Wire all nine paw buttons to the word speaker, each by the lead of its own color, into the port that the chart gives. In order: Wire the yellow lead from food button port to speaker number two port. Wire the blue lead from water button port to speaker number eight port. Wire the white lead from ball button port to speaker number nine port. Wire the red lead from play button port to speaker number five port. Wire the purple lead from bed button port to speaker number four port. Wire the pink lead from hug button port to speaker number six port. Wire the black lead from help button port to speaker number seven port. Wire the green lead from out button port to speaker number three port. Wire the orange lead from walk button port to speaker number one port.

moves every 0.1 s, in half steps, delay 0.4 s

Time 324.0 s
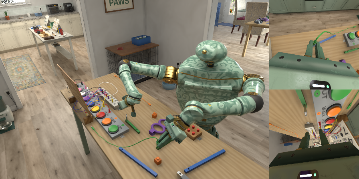C530 R468673493459571557419500441033e475616530 L515654394431571486480500598011e623622419

hold
hold
hold
R472504496
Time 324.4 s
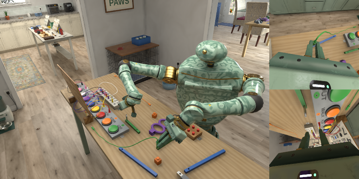C530 R468673492458571557419500441033e475616529 L515654394430570486480500598011e623622420

R440510490e496518498
R416518484500498500500e494526496
R404518480
R398520480
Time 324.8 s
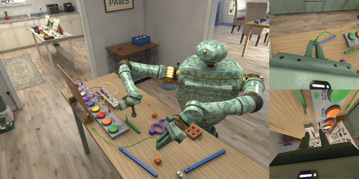C530 R467673492458571557419500441033e475617530 L515654394430570486480500598011e623622420

R396522482
R398526482498496502500
R400532482
R408546482
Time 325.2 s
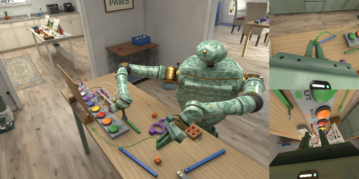C530 R451676489459571557419501441033e474622528 L515654394430570486480500598011e623622420

R418558484500496502500
R438556486
R456546490
R478526496
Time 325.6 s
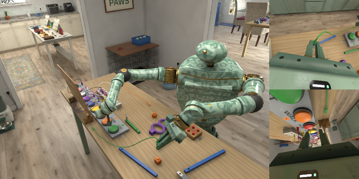C530 R428682485459571557419501441033e473630522 L515654394430570486480500598011e623622420

hold
hold
hold
hold
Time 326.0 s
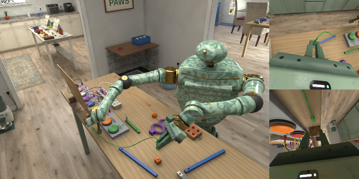C530 R414694483458570558420501440033e474637510 L515654394430570486480500598011e623622420

hold
R500498500
hold
hold
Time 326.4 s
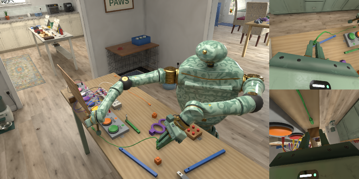C530 R413695483457571557420500440033e474637510 L515654394430570486480500598011e623622420

hold
R504524500498498500490
R506550500
R504550502500498500500
R502536500
R500516502
R500504502
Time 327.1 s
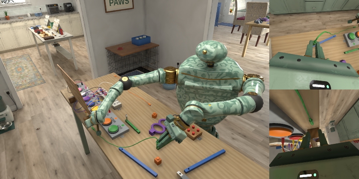C530 R414697482457571556421500439023e474638510 L515654394430570486480500598011e623622420

hold
hold
R500500500500500500477
hold
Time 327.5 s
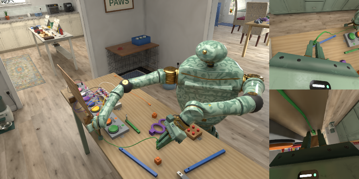C530 R414705482457571556421500438022e475642509 L515654394430570486480500598011e623622420

R502500502
hold
hold
hold
R514474492498500500500 L502498502
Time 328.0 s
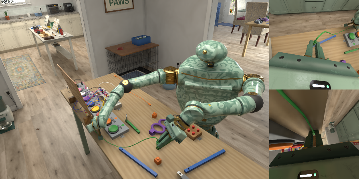C530 R414705482457571556421500438010e475642508 L515654394430570486480500598011e623622420

R526448482496502500500 L508498500500498500500
R530434480486510500500 L526494496500492500500
R530432480474516500500 L540494492500486500500
R528434482470520498500 L536496492500486500500
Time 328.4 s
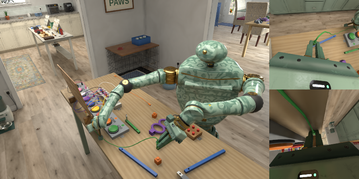C530 R414705482456571556421500438010e475642509 L515654394430570486480500598011e623622420

R526440484468520498500 L526496496500490500500
R522444484468520498500 L522498496500494500500
R522442486468520498500 L520496496500494500500
R524440486468520498500 L522496496500492498500
